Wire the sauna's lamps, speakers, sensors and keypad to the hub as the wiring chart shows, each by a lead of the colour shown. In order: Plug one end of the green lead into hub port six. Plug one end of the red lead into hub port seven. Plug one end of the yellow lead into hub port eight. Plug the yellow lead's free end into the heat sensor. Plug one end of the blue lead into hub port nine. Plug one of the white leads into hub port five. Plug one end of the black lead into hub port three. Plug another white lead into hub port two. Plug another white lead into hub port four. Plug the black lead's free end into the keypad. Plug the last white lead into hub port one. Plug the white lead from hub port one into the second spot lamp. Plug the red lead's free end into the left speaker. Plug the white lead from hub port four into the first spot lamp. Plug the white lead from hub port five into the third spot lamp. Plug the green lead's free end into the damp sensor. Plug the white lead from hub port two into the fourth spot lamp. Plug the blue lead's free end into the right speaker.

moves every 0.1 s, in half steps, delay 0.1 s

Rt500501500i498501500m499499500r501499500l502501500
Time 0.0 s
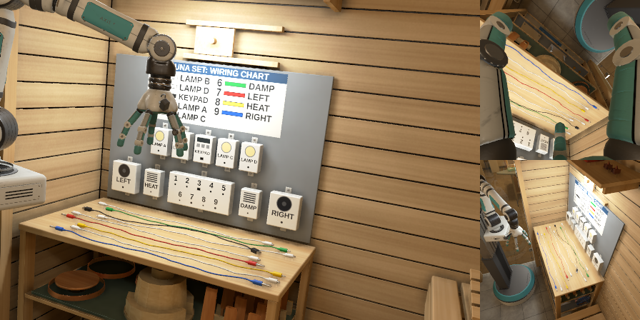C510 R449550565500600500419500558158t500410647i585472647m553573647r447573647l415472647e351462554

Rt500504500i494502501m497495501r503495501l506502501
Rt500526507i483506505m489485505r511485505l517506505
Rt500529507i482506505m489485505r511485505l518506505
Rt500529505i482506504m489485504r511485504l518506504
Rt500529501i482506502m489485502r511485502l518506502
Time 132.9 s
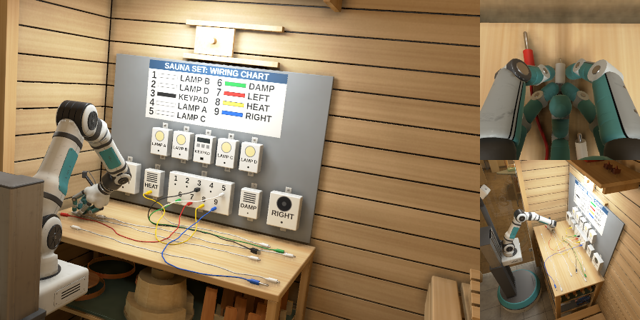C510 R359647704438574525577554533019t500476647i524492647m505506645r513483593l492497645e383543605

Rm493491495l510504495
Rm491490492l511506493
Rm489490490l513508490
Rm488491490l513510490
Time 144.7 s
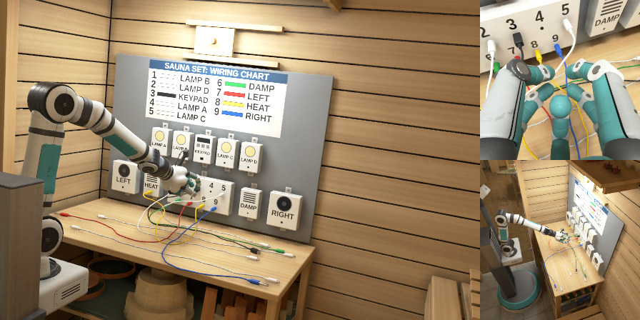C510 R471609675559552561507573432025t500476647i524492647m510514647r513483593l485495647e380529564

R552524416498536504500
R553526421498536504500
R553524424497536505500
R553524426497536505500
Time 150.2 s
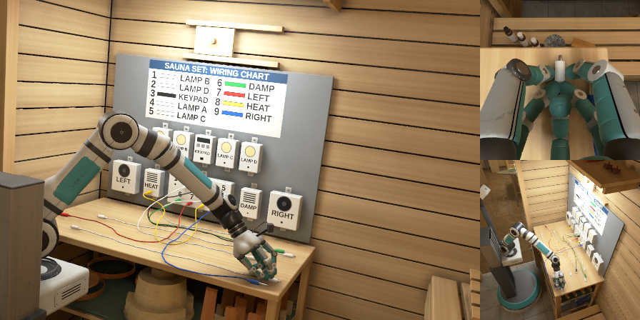C510 R537647598562574475422554468018t500476647i524492647m505503645r513483593l495496645e420544578

Rl509506493
Rm492493493
hold
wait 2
R496468498502500496500
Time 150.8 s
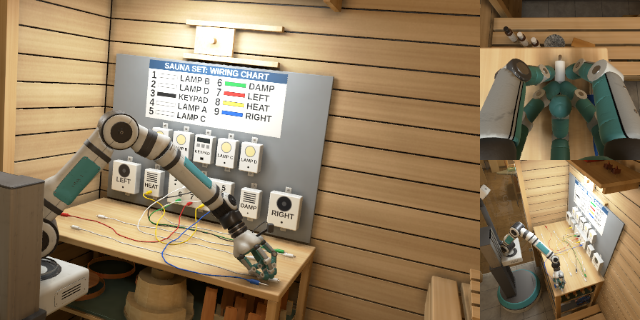C510 R537647598562574475422554468018t500476647i524492647m505503644r513483593l495496645e420544578

R491438502504498489500
R484424509504486483500
R476428518504476481500
R469434526504470481500
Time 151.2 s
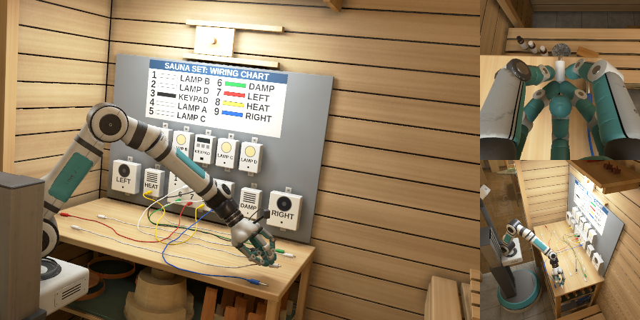C510 R533631601574566486435565461018t500476647i524492647m505503644r513483593l495496645e410538574

R466442534504468483500
R461450538506468485500
R460458542505466488500
R457464545505464490500
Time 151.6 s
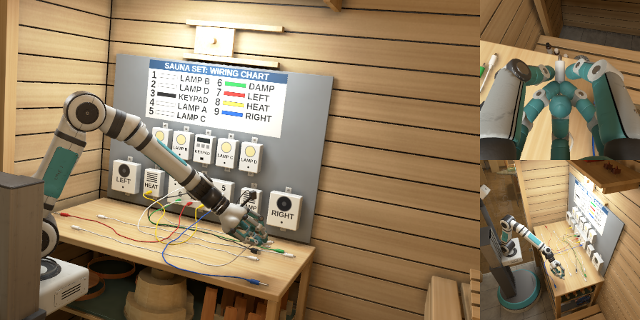C510 R525620611581558508454572449018t500476647i524492647m505504644r513483593l495496645e397532568

R456470547505464493500
R455474549503464497500
R456474553502462499500
R456474556500462500500
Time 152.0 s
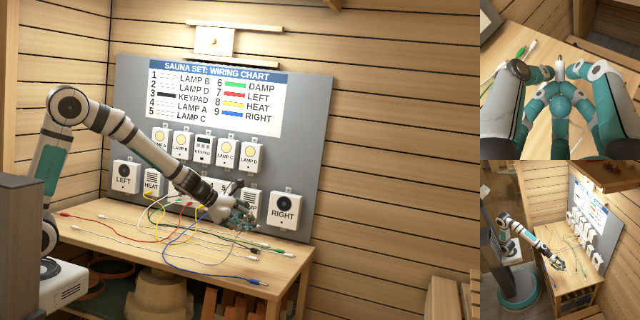C510 R515614623577556532471574439018t500476647i524492647m505504644r513483593l495496645e388530564

R454478557498462501500
R452480561497462503500
R454480563494464505500
R453482566492466506500
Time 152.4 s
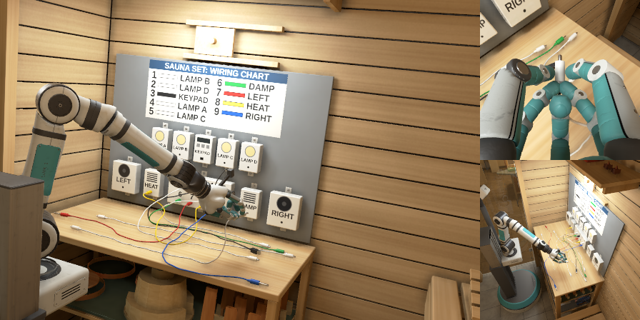C510 R504610638564559549488571431018t500476647i524492647m505503644r513483593l495496645e384529562

R452484570490464506500
R451486575488464505500
R449488580488466505500
R445490583485466504500
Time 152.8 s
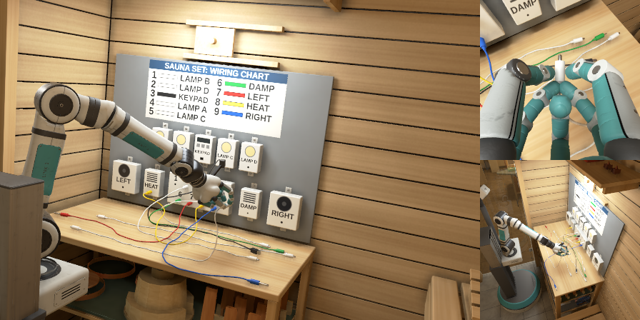C510 R494608653550565557502565424018t500476647i524492647m505503644r513483593l495496645e384530564

R443490588487468503500
R444492589488470502500
R444494589490472501500
R448498591493474501500
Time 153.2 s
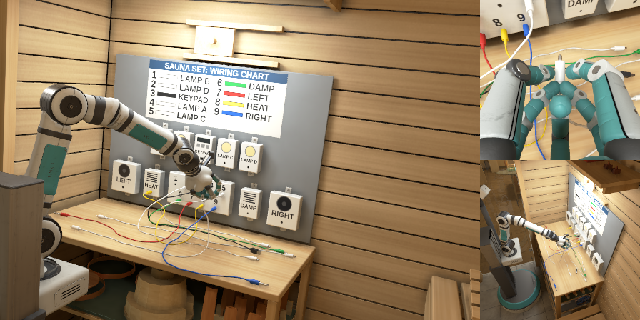C510 R481607672536572560519557420018t500476647i524492647m505503644r513483593l495496645e387530569

R455506593493476501500
R476518596496482501500
R498526593498486501500
R511526578500490500500
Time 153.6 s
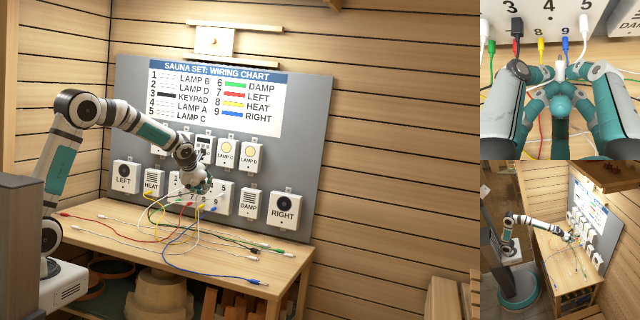C510 R475611694526575561530554421018t500476647i524492647m505503644r513483593l495496645e395535581

R515518555
R509506526
R504500505
hold
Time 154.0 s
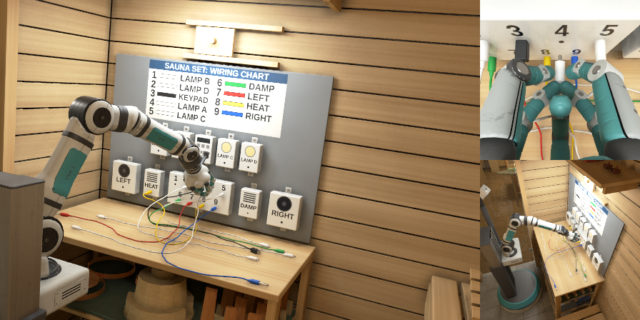C510 R477614702525574562532554422018t500476647i524492647m505503644r513483593l495496645e399538587

hold
hold
R500498497500498500500
R504498505
R510496515
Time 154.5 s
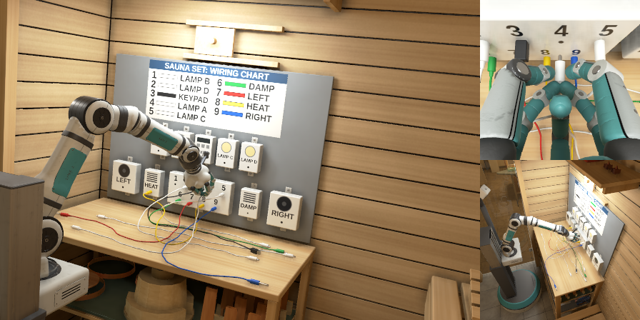C510 R477614702525574562533554422018t500476647i524492647m505503644r513483593l495496645e399538588

R510496518
R506498513
R502498509
R502496506
